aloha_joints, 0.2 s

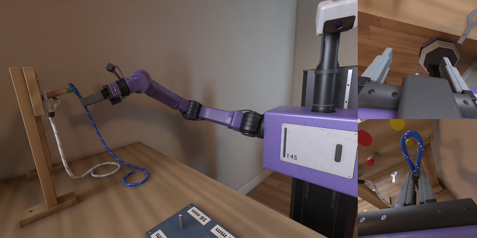R joints 121 69 88 78 46 60 22, 666 -547 238, 92 -28 -27, -32 -94 -13, 12. L joints 168 -13 -33 88 52 -108 3, 443 364 155, 0 0 -100, 0 -100 0, 94. Torso joints 452. Base. Camera 805 132 284, -62 -75 -21, -76 65 -8
[2.933, -0.232, -0.581, 1.538, 0.909, -1.884, 0.049, 1.00, 2.111, 1.211, 1.536, 1.354, 0.807, 1.044, 0.378, 0.12, 0.452, 0.000, 0.000, 0.000]

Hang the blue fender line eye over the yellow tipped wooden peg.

[2.933, -0.232, -0.581, 1.538, 0.909, -1.885, 0.049, 1.00, 2.084, 1.149, 1.532, 1.267, 0.823, 0.999, 0.384, 0.00, 0.452, 0.000, 0.000, 0.000]
